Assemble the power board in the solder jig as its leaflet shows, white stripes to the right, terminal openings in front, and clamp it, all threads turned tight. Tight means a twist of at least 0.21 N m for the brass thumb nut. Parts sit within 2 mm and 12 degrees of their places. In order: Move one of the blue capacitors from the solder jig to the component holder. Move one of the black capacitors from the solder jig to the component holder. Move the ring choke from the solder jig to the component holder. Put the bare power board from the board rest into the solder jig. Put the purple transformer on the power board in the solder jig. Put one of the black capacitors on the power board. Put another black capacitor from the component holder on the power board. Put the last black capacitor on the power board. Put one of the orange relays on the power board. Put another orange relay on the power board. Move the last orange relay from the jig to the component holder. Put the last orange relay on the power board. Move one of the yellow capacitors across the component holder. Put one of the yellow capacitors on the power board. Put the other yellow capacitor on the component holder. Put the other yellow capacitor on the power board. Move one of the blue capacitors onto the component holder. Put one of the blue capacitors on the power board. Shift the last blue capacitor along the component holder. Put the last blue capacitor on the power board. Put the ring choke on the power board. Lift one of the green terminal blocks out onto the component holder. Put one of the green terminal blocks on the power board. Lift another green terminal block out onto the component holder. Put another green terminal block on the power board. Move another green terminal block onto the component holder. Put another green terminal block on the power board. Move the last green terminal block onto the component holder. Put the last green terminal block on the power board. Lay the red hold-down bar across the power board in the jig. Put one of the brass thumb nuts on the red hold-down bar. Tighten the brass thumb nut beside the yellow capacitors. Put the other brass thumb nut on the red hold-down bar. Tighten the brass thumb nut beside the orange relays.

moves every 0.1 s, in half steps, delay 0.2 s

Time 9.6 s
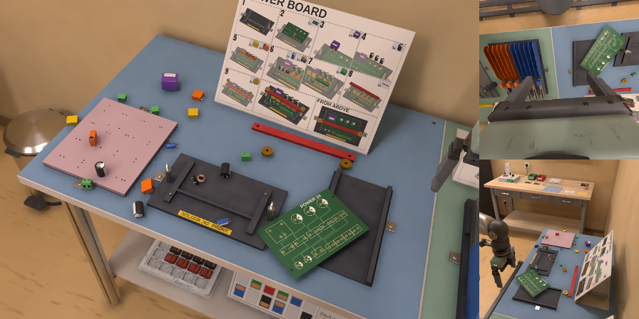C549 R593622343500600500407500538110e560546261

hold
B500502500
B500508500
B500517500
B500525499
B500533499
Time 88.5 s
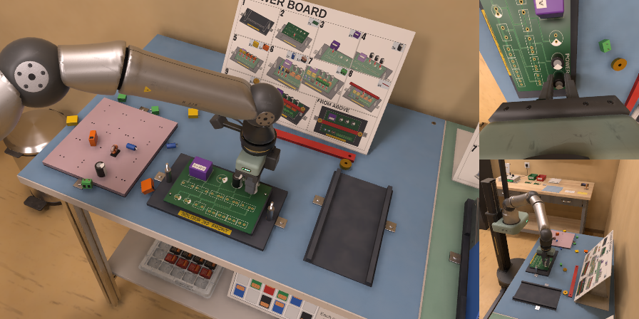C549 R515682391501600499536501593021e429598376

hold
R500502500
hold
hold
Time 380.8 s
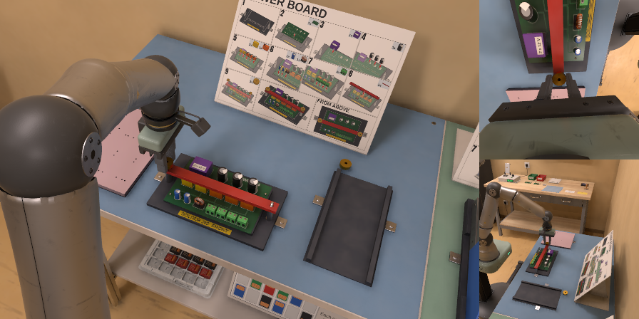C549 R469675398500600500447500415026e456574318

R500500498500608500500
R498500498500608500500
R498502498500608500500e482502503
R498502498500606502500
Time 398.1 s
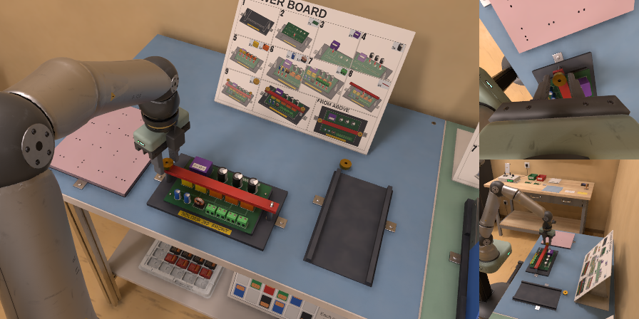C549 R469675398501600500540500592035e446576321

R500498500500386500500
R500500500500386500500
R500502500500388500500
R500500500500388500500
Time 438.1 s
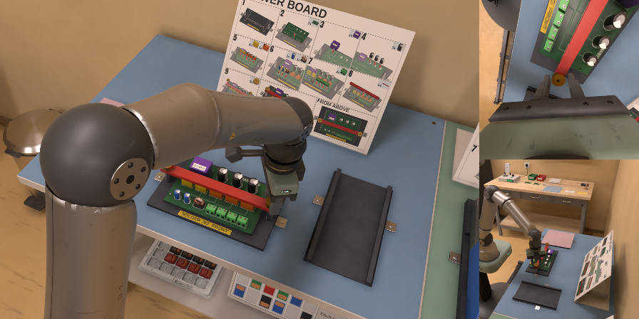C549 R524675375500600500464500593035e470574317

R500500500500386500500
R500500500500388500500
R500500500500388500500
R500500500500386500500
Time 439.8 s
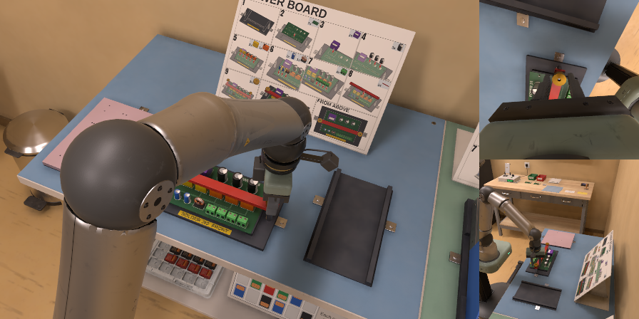C549 R524675375500600500492500400035e476574312

hold
R500500500500508500500
R500500502500546500500
R500500502500586500500
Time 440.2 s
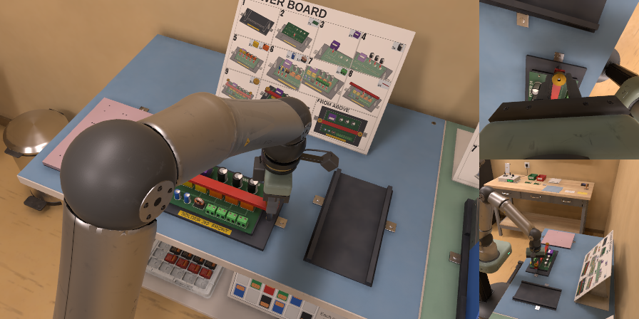C549 R524675375500600500492500400027e476574312

R500500502500602500500
R500500500500606500500
R500500500500606500500
R500500500500606500500
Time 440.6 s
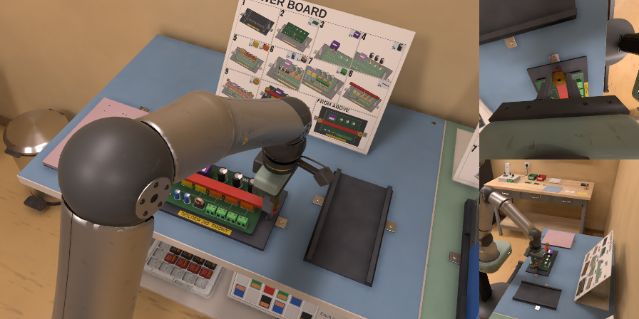C549 R524675375500600499433500425027e474574313

R500500500500606500500
R500500500500606500500
R500500500500606500500
R500500500500606500500
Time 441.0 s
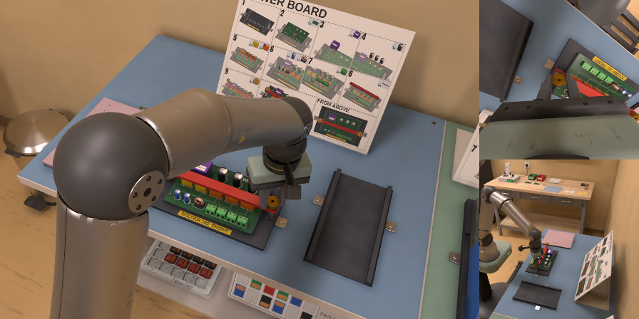C549 R524675375500600500401500487027e473574314

R498500500500606500500
R498500500500606500500
R498500500500606500500
R498500500500606500500
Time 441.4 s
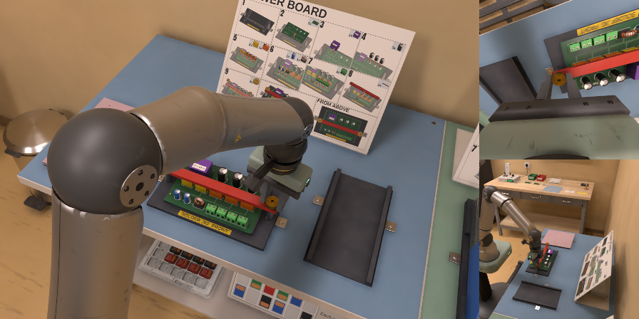C549 R525675375500600500423500563027e471575316

R498500500500606500500
R498500500500606500500
R498500502500606500500e483502515
R498500502500606500500
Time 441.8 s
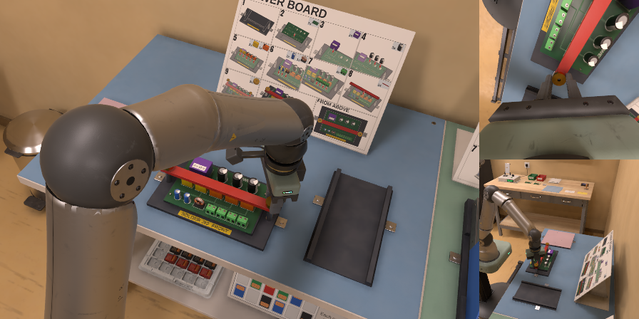C549 R525675375500600500503500600027e469575317

R498500502500606500500
R498500502500606500500
R498500502500606500500
R498500502500606500500
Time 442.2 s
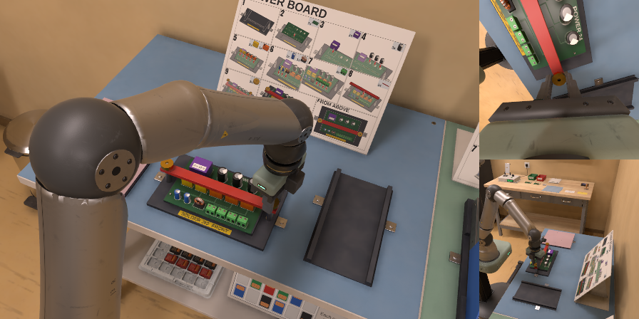C549 R525675375500600500575500566027e465575320

R498500502502606500500
R498500502502606500500
R500500502500606500500
R500500502500598500500
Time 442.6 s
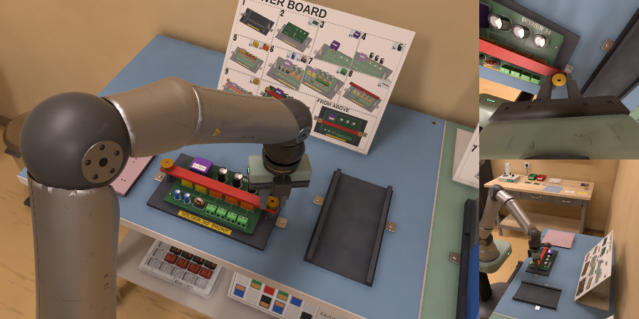C549 R524675375500600500600500491027e462576323

R500500502500560500500
R500500502500522500500
hold
hold
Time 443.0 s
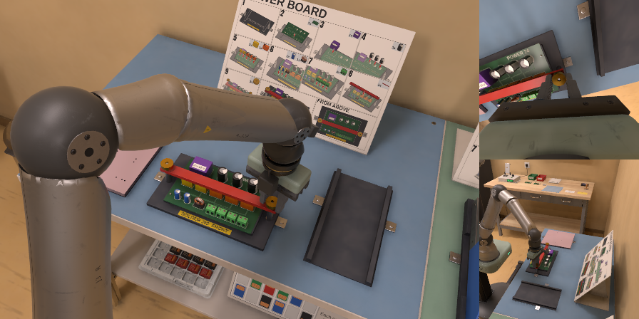C549 R524675375500600500579500438027e459577326

R500500502500498500510
R500500502500498500508
hold
hold
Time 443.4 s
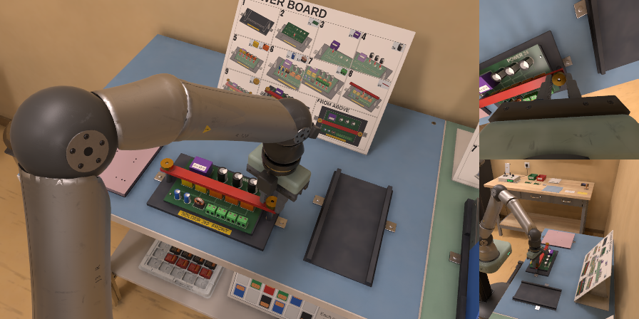C549 R524675375500600500578500437037e459577326

R500500500502492500500
R500500500500452500500
R502500498500408500500
R502500500500388500500
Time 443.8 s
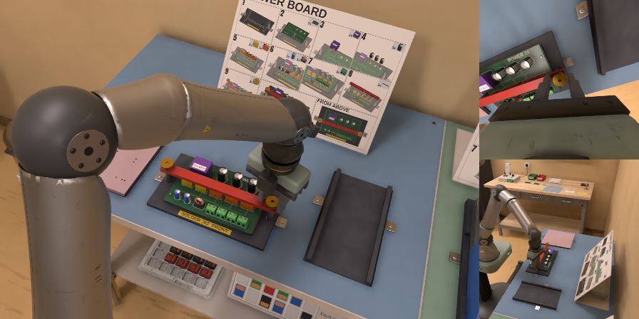C549 R524675375500600500583500444035e460577325

R500500500500386500500
R500500502500386500500
R500500500500388500500
R500498500500388500500
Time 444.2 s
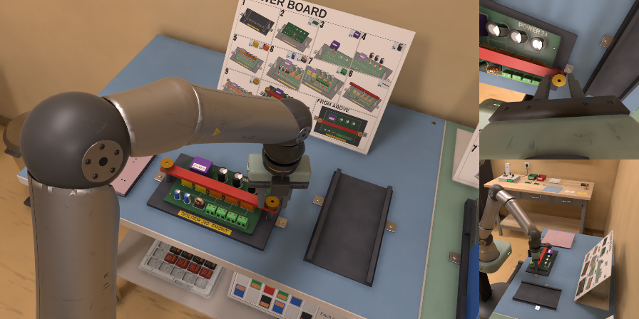C549 R524675375500600500597500524035e464576321

R500498500500386500500
R500500500500386500500
R500502500500386500500
R500500500500386500500
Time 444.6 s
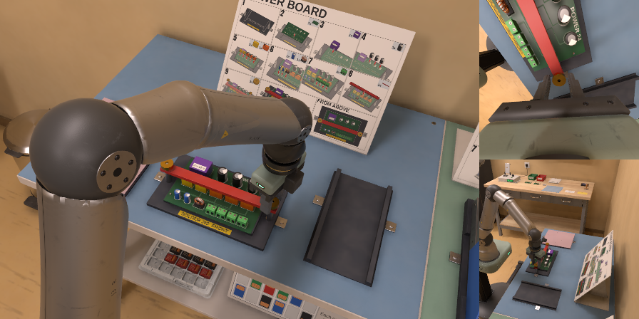C549 R524675375500600500544500590035e468575318

R500500500500386500500
R500500500500386500500
R500500500498388500500
R500500502498388500500
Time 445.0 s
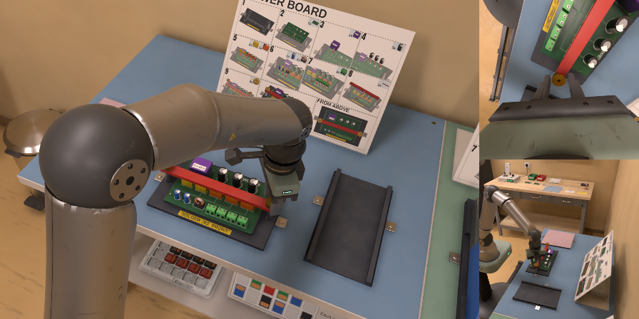C549 R524675375500600500459500591035e470574316

R500500502500386500500
R500500500500386500500
R498500498500388500500
R498500500500386500500
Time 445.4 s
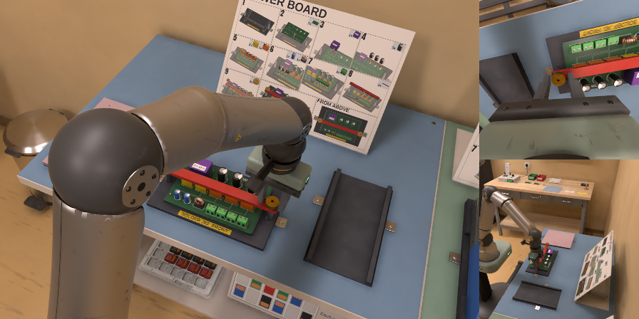C549 R524675376500600500404500528035e473574314

R500500500500386500500
R500500500500388500500
R500500500500388500500
R500500500500386500500
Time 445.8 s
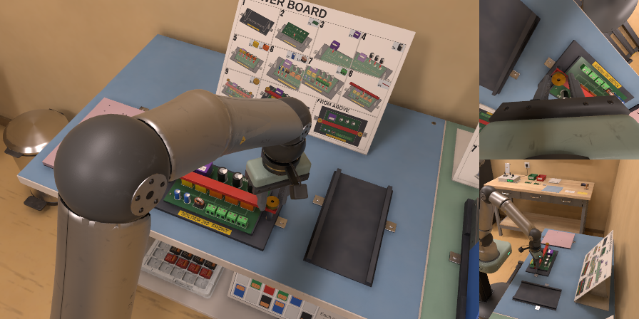C549 R524675375500600500417500445035e475574313

R500500500500394500500
R500500498500434500500
hold
R500500500
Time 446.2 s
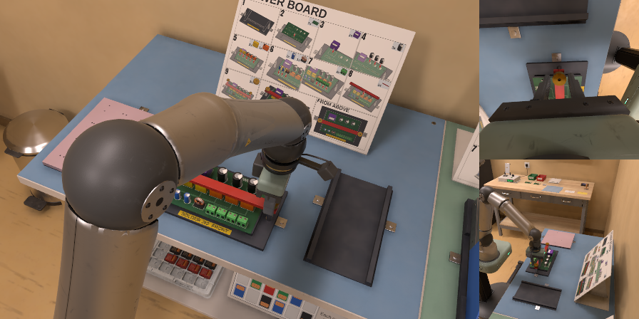C549 R524675375500600500476500403035e476574311

hold
R500500500500500500465
hold
hold
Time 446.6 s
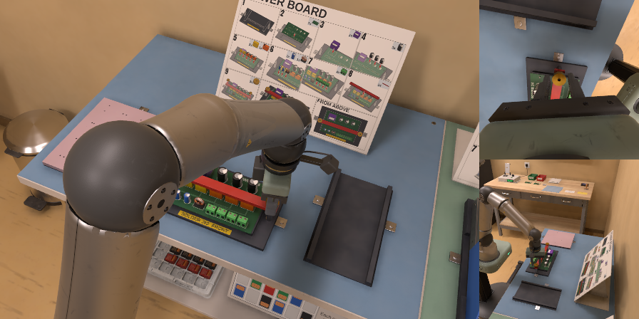C549 R524675375500600500485500401034e476574311

hold
R500500500500508500500
R500500500500548500500
R500500502500592500500
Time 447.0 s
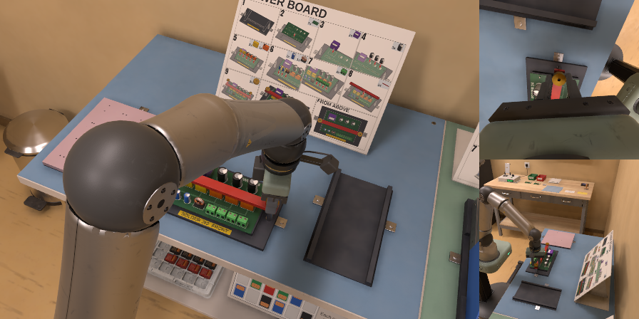C549 R524675375500600500483500401027e476574311

R500500500500610500500e485500513
R500500500500612500500
R500500500500612500500
R500500500500614500500
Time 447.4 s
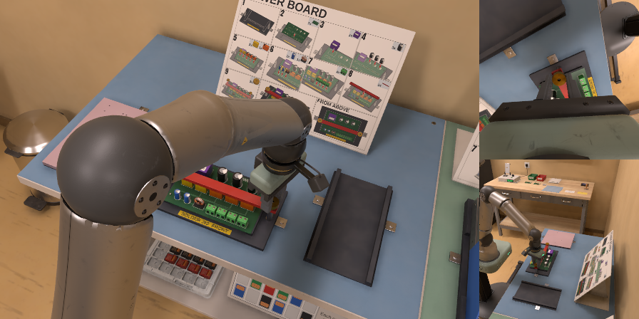C549 R524675375500600500419500441027e474574313

R500500500500614500500
R500500500500612500500
R498500500500612500500
R498500500500612500500
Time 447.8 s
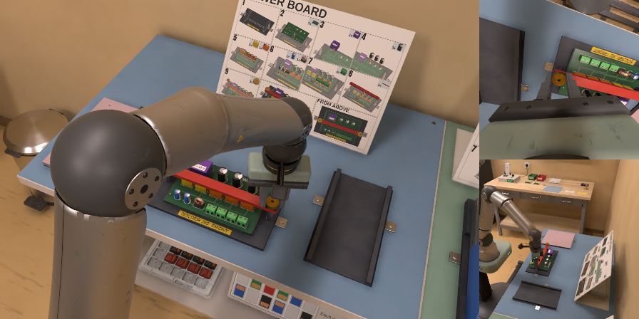C549 R524675375500600500401500513027e473574315

R498500500500614500500
R498500500500614500500
R498500500500612500500
R498500500500612500500
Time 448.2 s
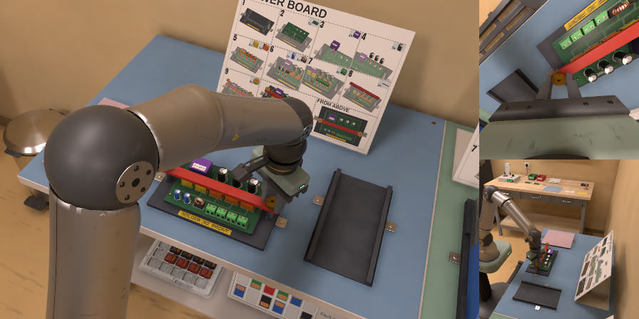C549 R525675375500600500455500589027e470574317

R498500500500612500500
R498500502500612500500
R498500502500612500500
R498500502500612500500
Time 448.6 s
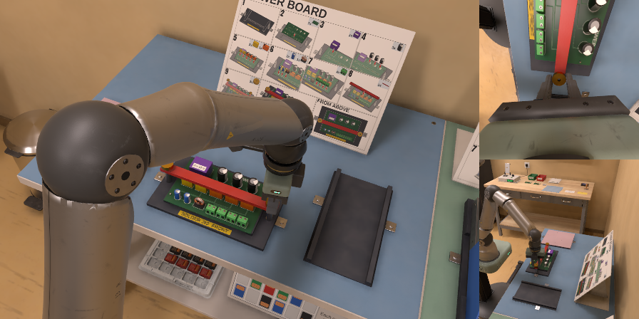C549 R525675375500600500539500592027e468575319

R498500502502614500500
R498500502502614500500
R498500502500612500500e479506518
R498500502500612500500
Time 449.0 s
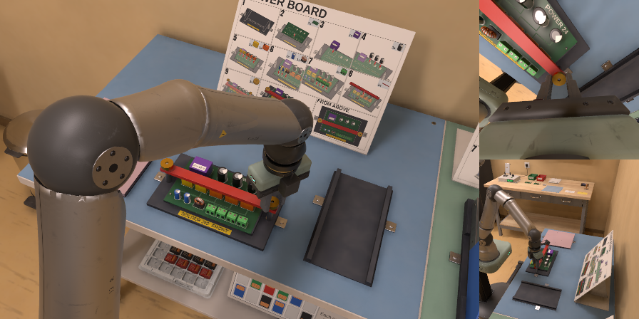C549 R524675375500600500592500540027e465575320

R498500502500614500500
R500500502500604500500
R500500502500564500500
R500500502500522500500
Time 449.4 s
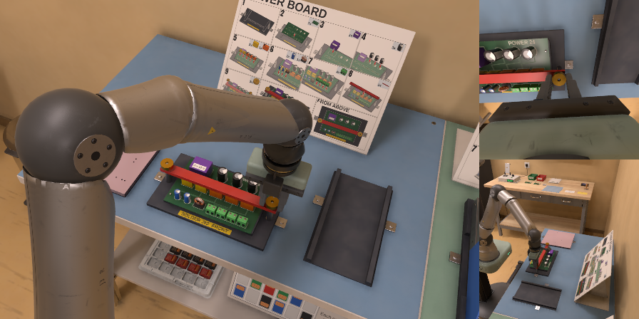C549 R524675375500600500586500449027e460577325

hold
hold
R500500502500500500510
R500500502500500500508
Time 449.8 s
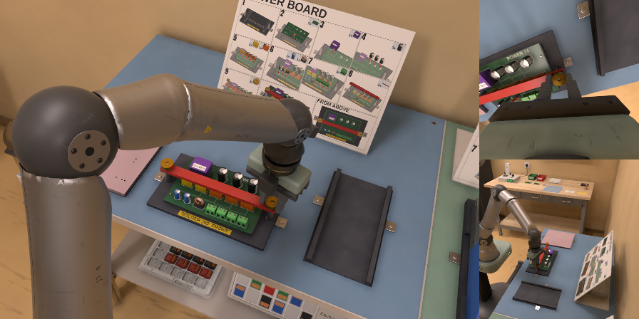C549 R524675375500600500580500440027e459577326

R500500500500490500500
R500500500500450500500
R500500500502408500500
R502500500502390500500
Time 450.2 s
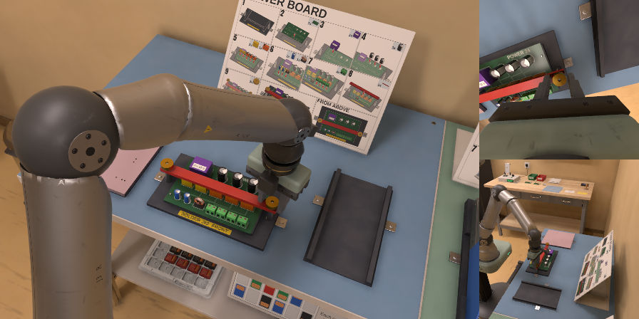C549 R524676375500600500589500454035e460577325

R502500500500388500500
R500500500500386500500
R500500500500386500500
R500500500500386500500
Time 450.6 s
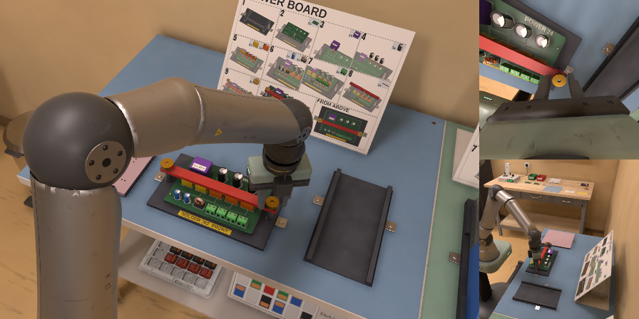C549 R524676375500600500596500527035e464576322

R500500500500386500500
R500498500500386500500
R500500500500388500500
R500500500500388500500
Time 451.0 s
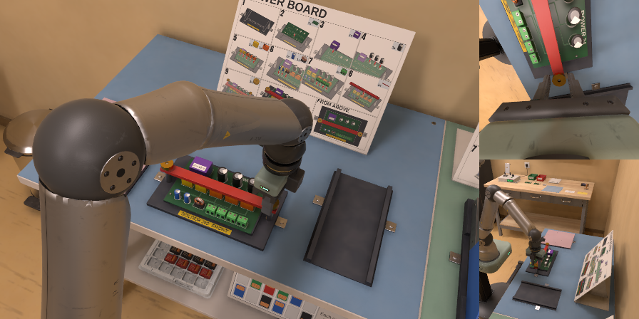C549 R524675375500600500531500595035e468575318

R500500500500386500500
R500500502500386500500
R500500500500386500500
R500500500500386500500
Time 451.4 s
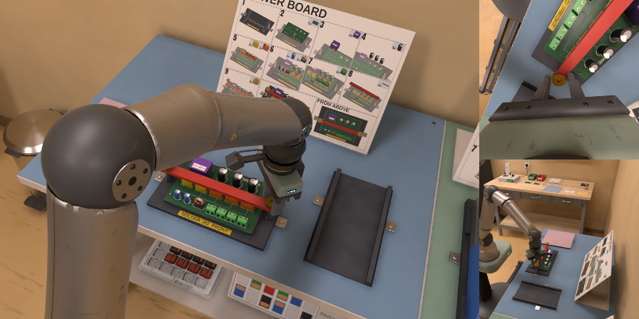C549 R524676375500600500447500585035e471574316

R500500500500386500500
R500500500500388500500
R500500500500388500500
R500500500500386500500
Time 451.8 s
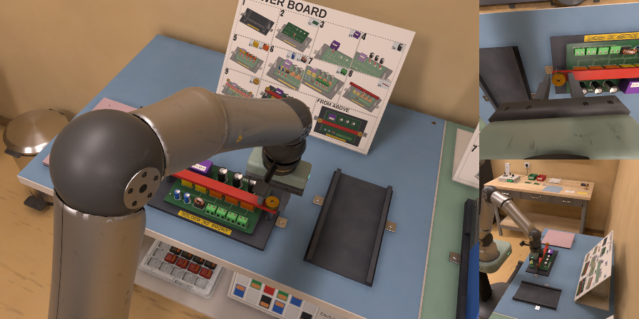C549 R524675375500600500403500525035e472574315

R500500500500386500500
R500500500500386500500
R498500500500386500500
R498500500500386500500
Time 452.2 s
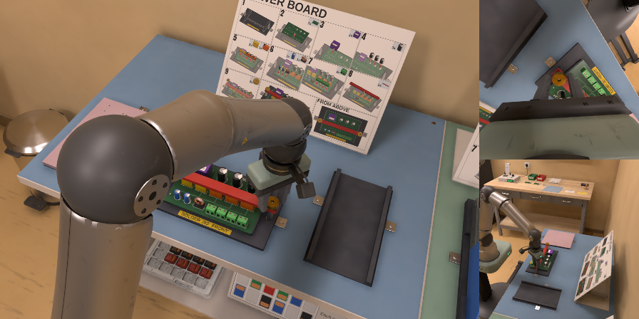C549 R524675375500600500426500433035e475574313

R500500500500394500500
R500500500500436500500
R500500500500478500500
hold
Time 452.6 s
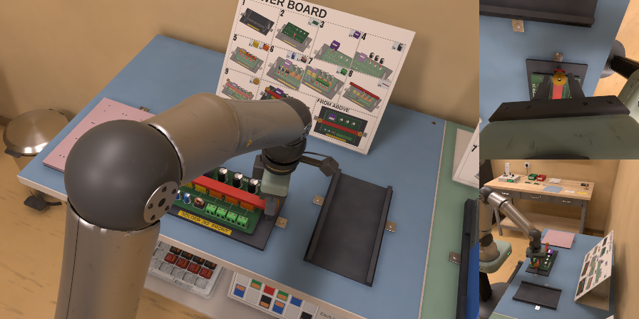C549 R524675375500600500487500401035e477574311

hold
R500500500500502498465
hold
R500500498500500500500
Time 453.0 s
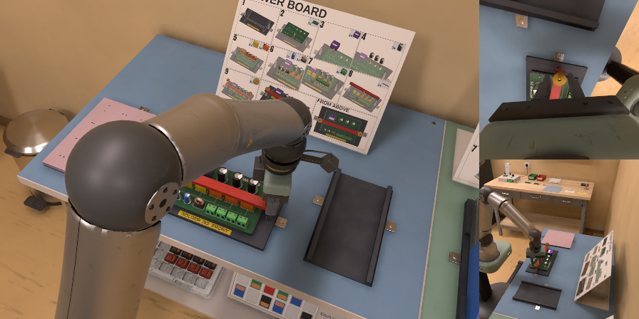C549 R524675375500600500489500401035e477574311

hold
R500500500500508500500
R500500502500546500500
R500500502500586500500
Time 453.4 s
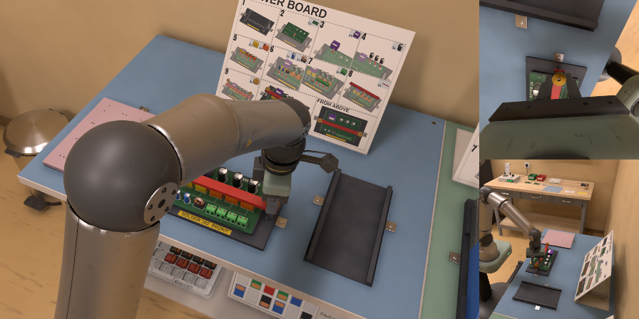C549 R524675375501600500486500401027e476574311

R500500502500602500500
R500500500500606500500e487500511
R500500500500606500500
R500500500500606500500
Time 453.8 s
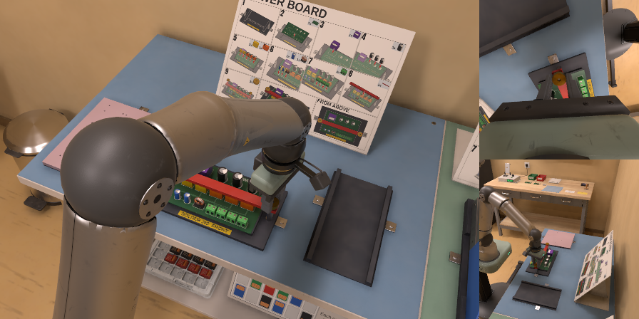C549 R524676375500600499424500435027e475574313

R500500500500606500500
R500500500500606500500
R500500500500608500500
R498500500500608500500
